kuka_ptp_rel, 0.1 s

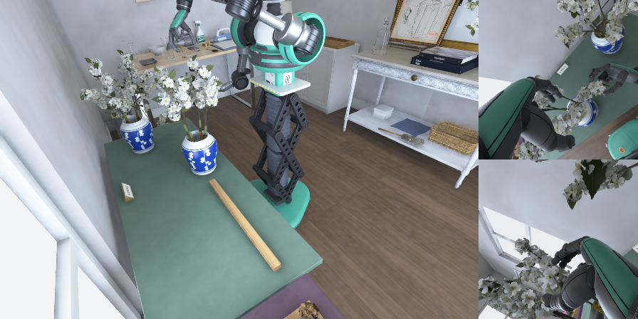R joints 0 12 17 83 127 -73 1, 439 -231 1127, -4 90 43, 100 0 8, 51, tips 15 7 124, 24 71 126, 7 74 125, -10 42 59, -22 41 54. L joints 122 -12 -88 67 95 -99 69, 379 -170 1346, -21 19 -96, -97 8 23, 68, tips 15 -5 124, 24 -88 125, 6 -88 125, -10 -40 66, -21 -39 59. Torso joints 427. Base. Camera 786 1019 1591, -37 -71 -60, -85 52 -9

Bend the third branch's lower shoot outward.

R: PTP_REL {A1 0.82, A2 0.87, A3 0.67, A4 -2.52, A5 0.62, A6 -1.64, A7 -0.63}
R: GRIP(53.5)
R: SET_thumb({thumb_x 0.0, thumb_y -1.7, thumb_z -0.1})
R: SET_index({index_x 0.2, index_y 1.5, index_z 0.1})
R: SET_middle({middle_x 0.0, middle_y 1.4, middle_z 0.2})
L: PTP_REL {A1 -0.79, A2 0.05, A3 -1.89, A4 0.01, A5 0.62, A6 1.44, A7 -1.51}
L: GRIP(68.3)
